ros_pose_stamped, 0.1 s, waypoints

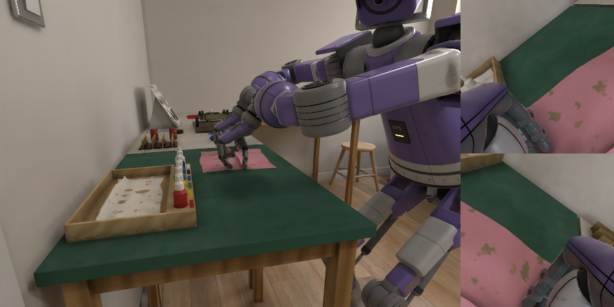R 441 -387 15, 3 -1 -100, 99 -16 3, 35, tips 15 -1 124, 24 47 125, 6 50 125, -10 40 66. L 470 -197 15, 2 -1 -100, -99 16 -2, 33, tips 14 -2 124, 24 -53 125, 6 -48 125, -10 -40 66. Base. Camera 678 544 259, -26 -93 -26, -96 28 -3
right_pose: {position: {x: 0.4405, y: -0.3867, z: 0.0147}, orientation: {x: 0.760, y: 0.649, z: 0.008, w: 0.012}}
right_gripper: {position: 0.0345}
right_thumb: {thumb_x: 0.0151, thumb_y: -0.0011, thumb_z: 0.1240}
right_index: {index_x: 0.0239, index_y: 0.0470, index_z: 0.1247}
right_middle: {middle_x: 0.0064, middle_y: 0.0497, middle_z: 0.1252}
right_ring: {ring_x: -0.0098, ring_y: 0.0401, ring_z: 0.0658}
left_pose: {position: {x: 0.4703, y: -0.1966, z: 0.0147}, orientation: {x: -0.648, y: 0.762, z: -0.010, w: 0.007}}
left_gripper: {position: 0.0332}
left_thumb: {thumb_x: 0.0144, thumb_y: -0.0025, thumb_z: 0.1241}
left_index: {index_x: 0.0236, index_y: -0.0534, index_z: 0.1253}
left_middle: {middle_x: 0.0064, middle_y: -0.0479, middle_z: 0.1250}
left_ring: {ring_x: -0.0100, ring_y: -0.0401, ring_z: 0.0662}
base: {forward: 0.0000, left: 0.0000, turn_left: 0.000}

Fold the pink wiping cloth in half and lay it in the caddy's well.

right_pose: {position: {x: 0.4430, y: -0.3869, z: 0.0117}, orientation: {x: 0.761, y: 0.649, z: 0.010, w: 0.013}}
right_gripper: {position: 0.0172}
right_thumb: {thumb_x: 0.0150, thumb_y: 0.0122, thumb_z: 0.1251}
right_index: {index_x: 0.0222, index_y: 0.0428, index_z: 0.1231}
right_middle: {middle_x: 0.0059, middle_y: 0.0461, middle_z: 0.1236}
right_ring: {ring_x: -0.0098, ring_y: 0.0401, ring_z: 0.0638}
left_pose: {position: {x: 0.4729, y: -0.1967, z: 0.0117}, orientation: {x: -0.648, y: 0.761, z: -0.011, w: 0.009}}
left_gripper: {position: 0.0147}
left_thumb: {thumb_x: 0.0146, thumb_y: -0.0069, thumb_z: 0.1243}
left_index: {index_x: 0.0236, index_y: -0.0484, index_z: 0.1248}
left_middle: {middle_x: 0.0064, middle_y: -0.0466, middle_z: 0.1251}
left_ring: {ring_x: -0.0100, ring_y: -0.0398, ring_z: 0.0659}
base: {forward: 0.0001, left: -0.0001, turn_left: -0.001}
